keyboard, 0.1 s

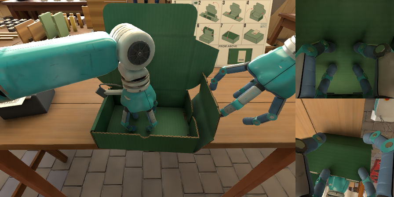R 178 212 223, -35 91 20, -70 -11 -71, 78, tips 0 -47 123, 46 0 123, 0 45 123, -48 0 123. L -17 318 261, 6 100 0, -66 4 75, 44, tips 0 28 123, 29 0 123, 0 -29 123, -29 0 123. Base. Head 0 42. Camera 334, 0 67 75, 100 0 0

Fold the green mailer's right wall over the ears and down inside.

R> a10 f2 w4 k3 j3 z2 middle 0 1 0 L> z9
